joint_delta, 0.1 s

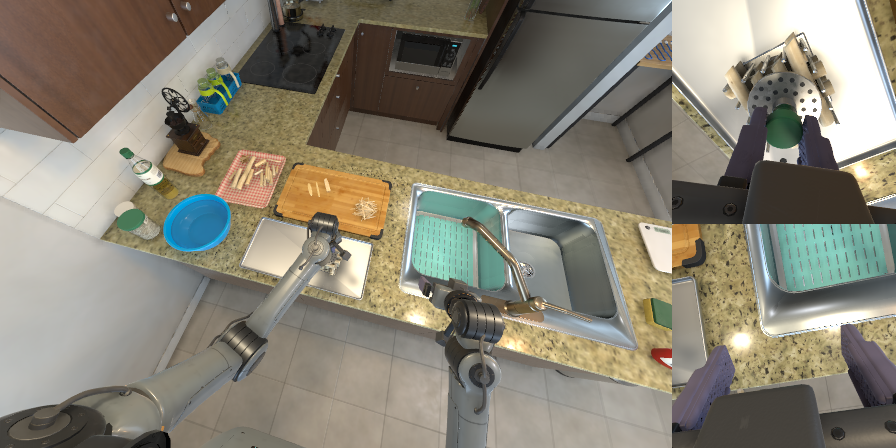R joints -14 4 -5 131 1 -87 5, 429 -231 1161, 50 0 -87, 0 -100 0, 94. L joints 14 -3 -20 82 21 -96 48, 496 123 1021, 0 0 -100, 76 -65 0, 30. Torso joints 781. Base. Head 15 63. Camera 221 16 1815, 44 12 -89, 26 -97 0

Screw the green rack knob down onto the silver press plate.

L492497530508374501322490 B500500500
